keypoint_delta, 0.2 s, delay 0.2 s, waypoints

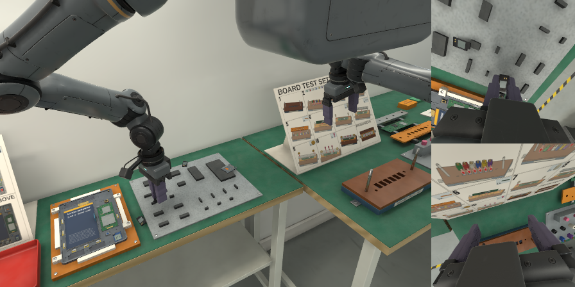R 393 413 881, 18 98 10, 89 -20 42, 94. L -194 537 654, 0 100 0, 67 0 -74, 17. Base. Camera 587, -3 49 87, 100 6 0

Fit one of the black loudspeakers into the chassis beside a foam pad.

R501499500498500500499501499 L422500420494501502505501499 B501500500
